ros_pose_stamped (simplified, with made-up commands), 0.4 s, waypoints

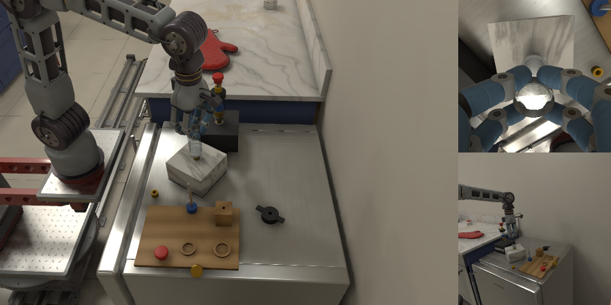R 758 -149 172, 0 -1 -100, -58 -82 0, 3, tips 19 -9 143, 18 10 144, -18 14 145, -18 -15 145. Base. Camera 872 -806 746, -3 71 -70, 100 4 0
pose: {position: {x: 0.7579, y: -0.1495, z: 0.1724}, orientation: {x: 0.953, y: -0.303, z: 0.003, w: 0.003}}
gripper: {position: 0.0032}
thumb: {thumb_x: 0.0192, thumb_y: -0.0095, thumb_z: 0.1435}
index: {index_x: 0.0184, index_y: 0.0098, index_z: 0.1438}
middle: {middle_x: -0.0184, middle_y: 0.0136, middle_z: 0.1447}
ring: {ring_x: -0.0184, ring_y: -0.0149, ring_z: 0.1452}
base: {forward: 0.0000, left: 0.0000, turn_left: 0.000}

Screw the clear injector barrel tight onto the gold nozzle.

pose: {position: {x: 0.7579, y: -0.1495, z: 0.1734}, orientation: {x: 0.953, y: -0.303, z: 0.004, w: 0.003}}
gripper: {position: 0.0687}
thumb: {thumb_x: 0.0184, thumb_y: -0.0443, thumb_z: 0.1465}
index: {index_x: 0.0184, index_y: 0.0445, index_z: 0.1465}
middle: {middle_x: -0.0184, middle_y: 0.0440, middle_z: 0.1467}
ring: {ring_x: -0.0184, ring_y: -0.0445, ring_z: 0.1462}
base: {forward: 0.0000, left: 0.0002, turn_left: 0.000}
